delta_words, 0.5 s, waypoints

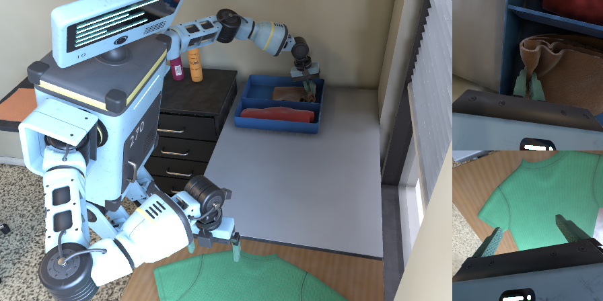R -104 877 617, 0 100 -1, 96 0 -27, 110. L 277 992 1480, 26 96 -7, -94 27 23, 9. Base. Camera 1038, -5 66 75, 100 8 0

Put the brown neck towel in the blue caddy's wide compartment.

R right 0 L right 8 down 11 near 2 tipaway 0 open 19 B500500500
